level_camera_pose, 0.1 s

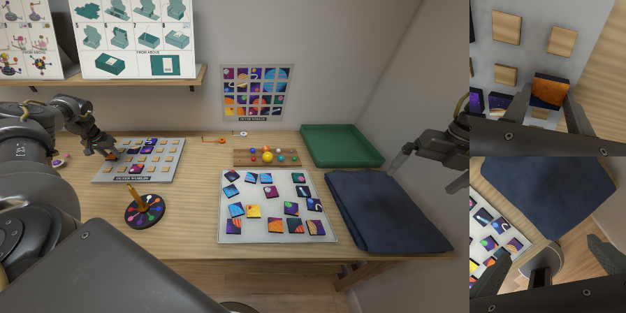R 462 337 279, 0 100 0, 88 0 -48, 110. L -580 559 608, 0 98 20, -100 0 -1, 45. Base. Head 29 43. Camera 608, 0 68 73, 100 0 0
R615584320500600500588500452110 L355640402500598520400500499045 B500500500 E500500

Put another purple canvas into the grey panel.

L355642402500598520400500499042
